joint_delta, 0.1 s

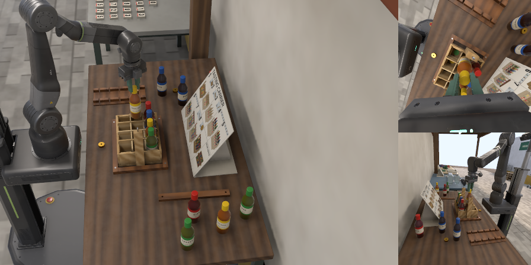R joints -30 17 98 0 65 86, 424 133 267, 0 0 -100, 84 55 0, 25. Torso joints 484. Base. Camera 438 -1366 1500, 13 69 -71, 99 -14 4

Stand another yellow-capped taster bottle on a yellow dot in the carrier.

R500503501500496500475 B500500500
